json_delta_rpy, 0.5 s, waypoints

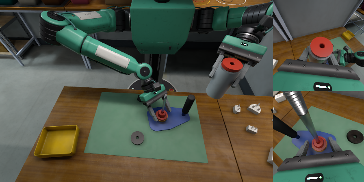R 582 17 46, 54 45 -71, 65 -76 0, 70. L 587 176 289, 69 -45 -57, -54 -84 1, 58. Base. Camera 910 -55 621, -61 -7 -79, -8 100 -3

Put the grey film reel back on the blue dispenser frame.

{"right": {"position": {"x": -41.3, "y": -38.8, "z": 36.5}, "rotation": {"roll": -2.6, "pitch": 3.1, "yaw": -4.6}}, "left": {"position": {"x": -0.4, "y": -8.1, "z": 0.8}, "grip": 0.47}, "base": {"forward": 0.1, "left": 0.0, "turn_left": 0.0}}
